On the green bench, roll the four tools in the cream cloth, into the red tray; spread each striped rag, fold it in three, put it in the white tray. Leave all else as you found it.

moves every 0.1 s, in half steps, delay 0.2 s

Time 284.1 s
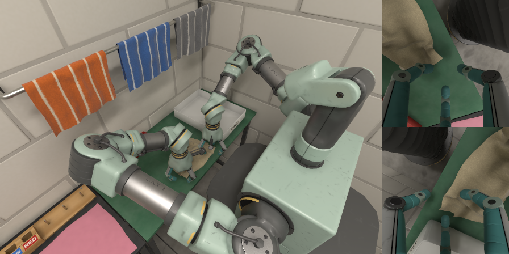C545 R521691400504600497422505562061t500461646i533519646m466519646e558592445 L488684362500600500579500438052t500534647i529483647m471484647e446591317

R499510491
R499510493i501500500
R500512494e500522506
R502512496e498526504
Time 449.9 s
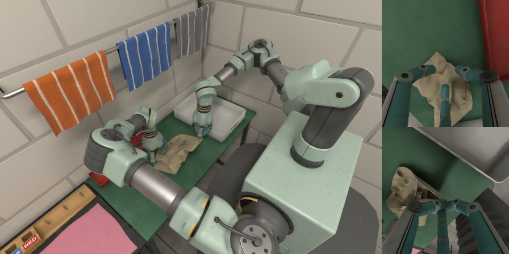C545 R509679413494599492578500438000t500494642i501504639m490498642e570597451 L457686389500600500412500548043t500530646i525485646m475485646e450595326

L502498496
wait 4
L500496496
hold
hold
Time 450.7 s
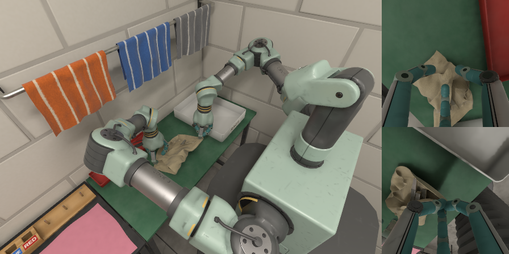C545 R509679412494599492578500438000t500494642i501504639m490498642e570597451 L458686389500600500412500548043t500530646i525485646m475485646e450595326

hold
L506502500499492502500
L512508503499484502500t500496499i495503499m504503499
L515514506500478500500t500500501i500500501m499500500
L515514506502476501500t500500501m500500501
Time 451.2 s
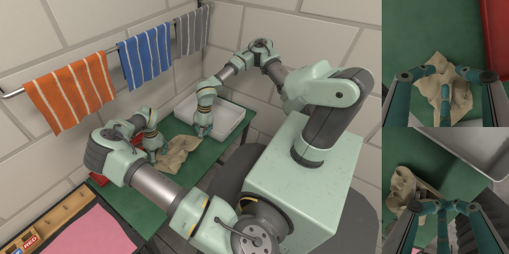C545 R509679412494599492578500438000t500494642i501504639m490498642e570597451 L458686389500600500411500546043t500530646i525485646m475485646e450595326

L517514507502476501500t500501501i502499501m499499501
L517512505502476501500
L512508503500484500500
hold
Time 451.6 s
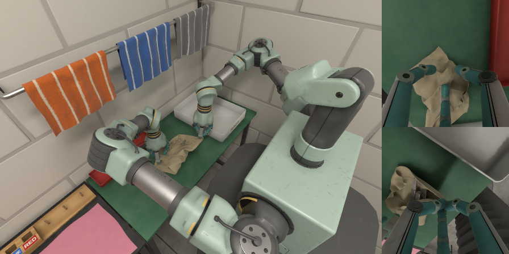C545 R509679412494599492578500438000t500494642i501504639m490498642e570597451 L460689390499600500405500533042t500529647i525486647m475486647e451597328

hold
R501498498
hold
hold
L501500498
